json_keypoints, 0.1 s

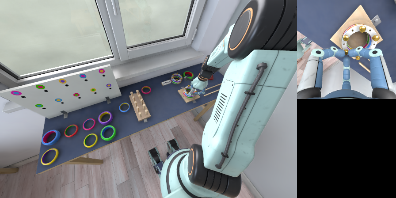R 319 -286 66, 0 0 -100, 27 -96 0, 10, tips 0 -13 133, 12 7 133, -11 7 133. Base. Camera 43 182 640, 51 -22 -83, -39 -92 0
{"arm": {"points": [319.0, -286.3, 185.7, 315.0, -271.1, 65.8, 323.1, -300.5, 65.7], "thumb": [0.0, -12.9, 132.8], "index": [11.7, 6.8, 133.1], "middle": [-11.4, 6.8, 133.1]}, "base": [0.0, 0.0, 0.000]}

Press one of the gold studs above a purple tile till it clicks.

{"arm": {"points": [319.0, -286.3, 185.7, 316.2, -275.5, 65.8, 321.9, -296.1, 65.7], "thumb": [0.0, -7.8, 132.8], "index": [6.7, 3.8, 133.1], "middle": [-6.4, 3.8, 133.1]}, "base": [0.0, -0.1, 0.000]}
